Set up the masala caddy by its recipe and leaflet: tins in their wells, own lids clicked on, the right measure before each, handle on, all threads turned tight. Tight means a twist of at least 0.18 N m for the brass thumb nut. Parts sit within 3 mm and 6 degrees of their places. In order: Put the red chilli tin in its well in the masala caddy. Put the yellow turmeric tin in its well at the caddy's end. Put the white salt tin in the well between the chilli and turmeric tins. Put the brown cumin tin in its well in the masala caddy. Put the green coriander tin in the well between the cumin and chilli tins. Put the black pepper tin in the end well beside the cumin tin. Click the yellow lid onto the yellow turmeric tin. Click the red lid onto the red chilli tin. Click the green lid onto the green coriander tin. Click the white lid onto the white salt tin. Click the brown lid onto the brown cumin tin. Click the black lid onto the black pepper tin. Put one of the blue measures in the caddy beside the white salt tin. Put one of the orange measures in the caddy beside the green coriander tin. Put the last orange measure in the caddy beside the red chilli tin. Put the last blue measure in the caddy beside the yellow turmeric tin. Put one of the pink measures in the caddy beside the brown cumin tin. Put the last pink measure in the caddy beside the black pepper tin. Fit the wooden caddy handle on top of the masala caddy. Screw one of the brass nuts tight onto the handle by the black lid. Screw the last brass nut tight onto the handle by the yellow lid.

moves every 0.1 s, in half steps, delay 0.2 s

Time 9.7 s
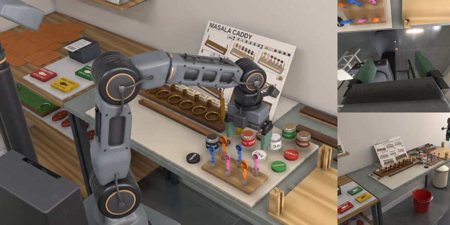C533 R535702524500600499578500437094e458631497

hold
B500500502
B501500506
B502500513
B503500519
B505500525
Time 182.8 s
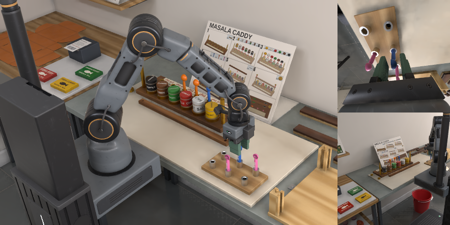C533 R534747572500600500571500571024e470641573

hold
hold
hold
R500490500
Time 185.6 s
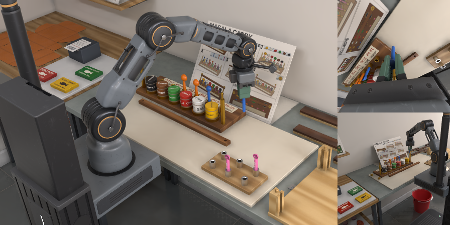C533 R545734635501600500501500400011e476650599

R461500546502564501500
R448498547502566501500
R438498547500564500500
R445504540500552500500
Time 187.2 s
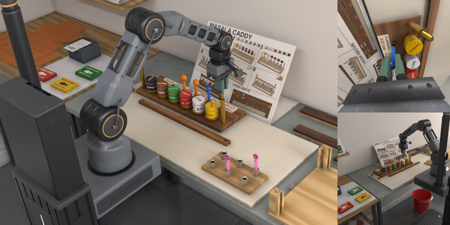C533 R527737652500600500429500429011e469648605

R500528500
R500530500
R500526500
R500514500
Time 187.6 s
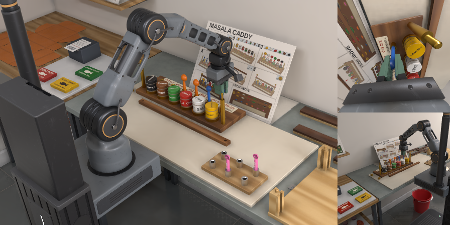C533 R527744652500600500429500429011e471649607

hold
hold
R500500500500500500519
hold
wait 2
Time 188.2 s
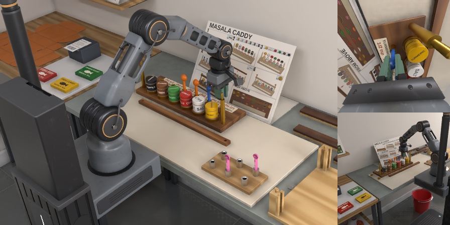C533 R527745652500600500429500429011e471650607

hold
hold
hold
hold
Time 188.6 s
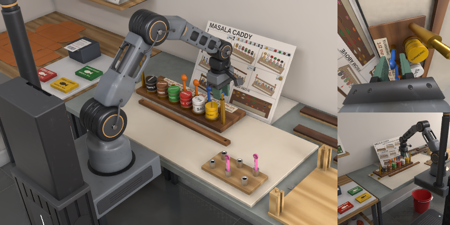C533 R527745652500600500429500429030e471650607

hold
hold
R501476498
R506452495
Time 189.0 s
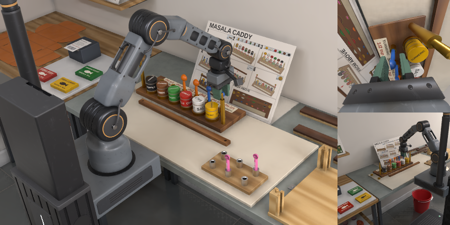C533 R527745652500600500429500429030e471650607

R530452477
R557464459
R574482446
R574494439
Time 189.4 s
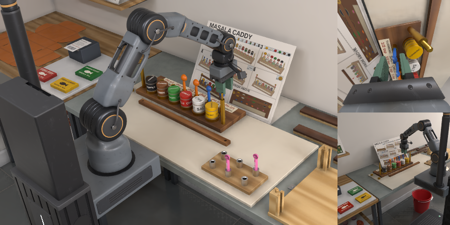C533 R536735645500600500429500429030e472648603

R564498425
R549500415
R533498406
R520498402
